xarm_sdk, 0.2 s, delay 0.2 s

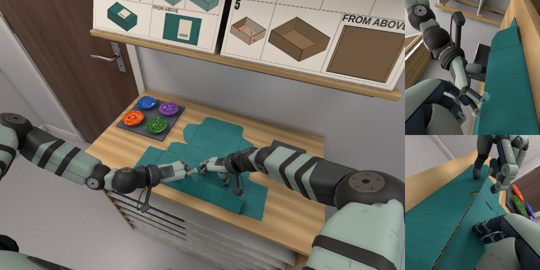R 504 -49 12, 2 3 -100, 10 99 3, 81, tips 14 -11 103, 18 89 104, 4 91 105, -11 90 102. L 459 35 53, 57 -18 -80, -39 80 -46, 33, tips 12 -8 92, 12 -71 93, 5 -37 62, -9 -34 56. Base. Camera 153 -125 645, 62 22 -75, 36 -93 2
right.set_servo_cartesian([504.0, -48.8, 12.3, 178.3, 1.1, 174.1])
right.set_gripper_position(850)
right.move_thumb(14.3, -11.0, 103.0)
right.move_index(17.7, 89.0, 104.3)
right.move_middle(4.1, 91.0, 104.8)
right.move_ring(-10.5, 89.9, 102.2)
left.set_servo_cartesian([459.2, 35.1, 52.8, -150.2, 22.7, -141.4])
left.set_gripper_position(344)
left.move_thumb(12.4, -8.4, 92.1)
left.move_index(12.5, -70.7, 92.6)
left.move_middle(5.0, -36.6, 62.2)
left.move_ring(-8.6, -34.0, 55.8)
base.move(0.0, 0.0, 0.0)

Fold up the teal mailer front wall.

right.set_servo_cartesian([499.5, -51.0, -2.0, 180.1, 0.1, 174.3])
right.set_gripper_position(774)
right.move_thumb(14.3, -5.1, 104.9)
right.move_middle(5.0, 90.1, 106.6)
left.set_servo_cartesian([412.7, 38.7, 56.6, -149.9, 20.0, -142.9])
left.set_gripper_position(374)
left.move_thumb(13.5, -5.8, 92.9)
left.move_index(13.2, -70.2, 92.7)
left.move_middle(5.0, -35.9, 62.2)
left.move_ring(-8.6, -34.1, 55.8)
base.move(0.1, 0.0, 0.0)
